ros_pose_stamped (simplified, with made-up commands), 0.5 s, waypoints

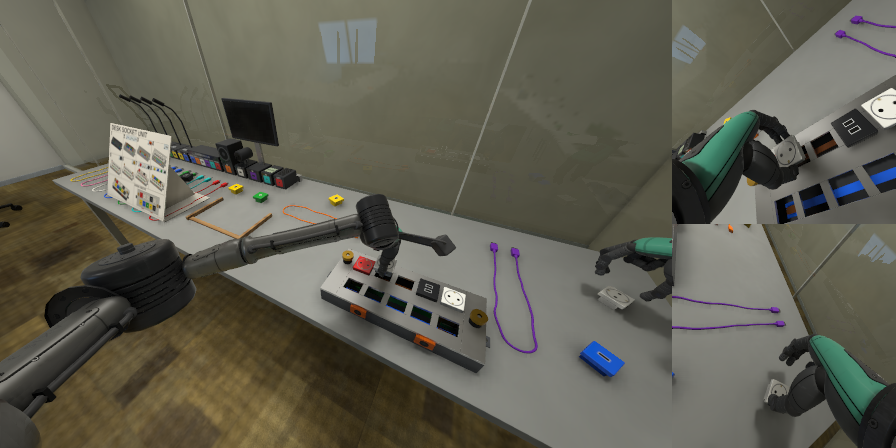R 516 -566 888, 0 1 -100, 91 42 0, 55, tips 15 12 124, 24 82 125, 7 82 125, -10 40 66, -22 39 59. L 531 -68 885, 2 3 -100, -94 34 -1, 40, tips 16 -20 124, 24 -75 126, 7 -75 125, -10 -44 56, -22 -42 50. Base. Head 5 29. Camera 159 8 1281, 79 8 -61, 9 -100 -2
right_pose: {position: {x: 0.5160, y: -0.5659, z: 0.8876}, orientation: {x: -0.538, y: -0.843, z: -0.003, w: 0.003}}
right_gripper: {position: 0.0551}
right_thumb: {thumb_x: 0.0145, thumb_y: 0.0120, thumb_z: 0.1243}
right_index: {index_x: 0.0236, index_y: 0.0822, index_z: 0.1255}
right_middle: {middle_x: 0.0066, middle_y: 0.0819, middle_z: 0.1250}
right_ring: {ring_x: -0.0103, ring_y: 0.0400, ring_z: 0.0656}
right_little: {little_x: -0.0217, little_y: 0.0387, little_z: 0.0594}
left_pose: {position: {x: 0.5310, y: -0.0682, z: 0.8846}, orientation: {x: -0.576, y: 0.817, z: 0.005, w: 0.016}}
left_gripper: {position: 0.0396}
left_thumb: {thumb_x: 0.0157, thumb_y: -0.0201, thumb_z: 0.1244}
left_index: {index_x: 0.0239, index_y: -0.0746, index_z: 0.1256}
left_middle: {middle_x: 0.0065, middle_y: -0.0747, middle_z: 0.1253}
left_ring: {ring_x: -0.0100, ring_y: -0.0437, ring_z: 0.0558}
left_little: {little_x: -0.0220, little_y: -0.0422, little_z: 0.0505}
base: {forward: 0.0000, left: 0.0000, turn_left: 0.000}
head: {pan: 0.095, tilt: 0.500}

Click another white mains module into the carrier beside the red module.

right_pose: {position: {x: 0.5232, y: -0.6011, z: 0.8693}, orientation: {x: -0.504, y: -0.863, z: 0.000, w: -0.001}}
right_gripper: {position: 0.0554}
right_thumb: {thumb_x: 0.0145, thumb_y: 0.0118, thumb_z: 0.1243}
right_index: {index_x: 0.0241, index_y: 0.0826, index_z: 0.1260}
right_middle: {middle_x: 0.0067, middle_y: 0.0824, middle_z: 0.1252}
right_ring: {ring_x: -0.0104, ring_y: 0.0400, ring_z: 0.0657}
right_little: {little_x: -0.0214, little_y: 0.0397, little_z: 0.0582}
left_pose: {position: {x: 0.5312, y: -0.0682, z: 0.8841}, orientation: {x: -0.577, y: 0.817, z: 0.005, w: 0.015}}
left_gripper: {position: 0.0246}
left_thumb: {thumb_x: 0.0172, thumb_y: -0.0437, thumb_z: 0.1185}
left_index: {index_x: 0.0226, index_y: -0.0635, index_z: 0.1236}
left_middle: {middle_x: 0.0064, middle_y: -0.0645, middle_z: 0.1225}
left_ring: {ring_x: -0.0101, ring_y: -0.0438, ring_z: 0.0557}
left_little: {little_x: -0.0216, little_y: -0.0421, little_z: 0.0502}
